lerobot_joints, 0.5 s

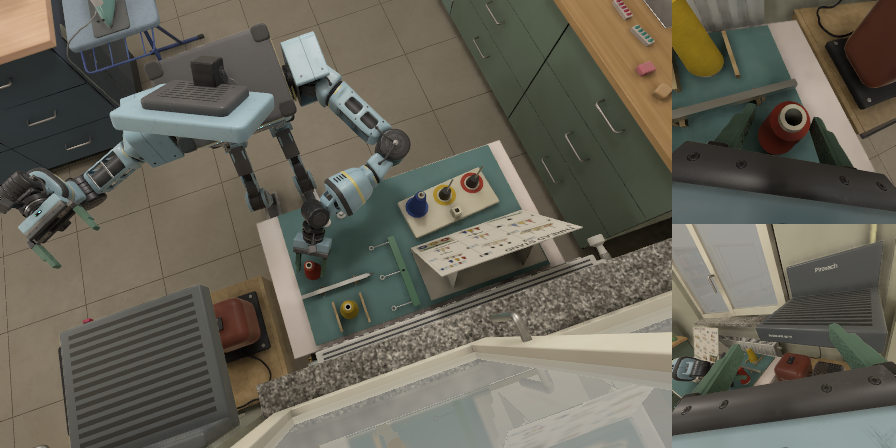R joints 41 65 53 121 -78 70 0, 418 -440 1218, 88 47 -7, 47 -88 -2, 110. L joints 107 32 -87 108 -138 58 53, 595 37 833, 60 -38 -71, -54 -84 0, 70. Torso joints 334. Base. Camera 858 123 2037, -30 4 -95, 35 94 -7
{"right_j1.pos": 41.1, "right_j2.pos": 64.7, "right_j3.pos": 53.5, "right_j4.pos": 121.1, "right_j5.pos": -78.3, "right_j6.pos": 70.0, "right_j7.pos": 0.0, "right_grip.pos": 100, "left_j1.pos": 107.2, "left_j2.pos": 32.4, "left_j3.pos": -86.8, "left_j4.pos": 107.8, "left_j5.pos": -137.6, "left_j6.pos": 58.0, "left_j7.pos": 52.8, "left_grip.pos": 64, "t1.pos": 334.4, "forward.pos": 0.0, "left.pos": 0.0, "turn_left.pos": 0.0}

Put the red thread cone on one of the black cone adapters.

{"right_j1.pos": 41.2, "right_j2.pos": 64.7, "right_j3.pos": 53.5, "right_j4.pos": 121.1, "right_j5.pos": -78.3, "right_j6.pos": 69.9, "right_j7.pos": -0.1, "right_grip.pos": 100, "left_j1.pos": 107.0, "left_j2.pos": 32.0, "left_j3.pos": -86.9, "left_j4.pos": 107.1, "left_j5.pos": -137.9, "left_j6.pos": 57.7, "left_j7.pos": 52.7, "left_grip.pos": 27, "t1.pos": 334.4, "forward.pos": -0.1, "left.pos": 0.2, "turn_left.pos": 0.0}
